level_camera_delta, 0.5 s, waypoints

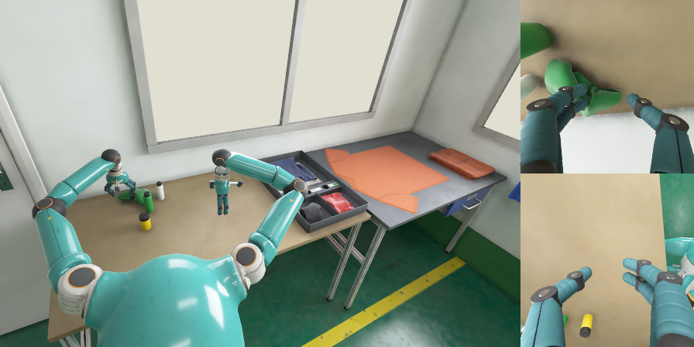R -98 756 871, 0 100 -1, 22 -1 -97, 44, tips 0 -31 145, 12 30 147, -12 30 146. L -580 849 1032, -8 97 23, -95 -1 -30, 56, tips 0 37 145, 12 -36 147, -12 -36 147. Base. Camera 1727, 5 55 83, 100 -8 0

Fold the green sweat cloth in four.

R500500500500500500499t500500500i500500500m500500500 L489502515498497498496t500496499i500503499m500503499 B500500500
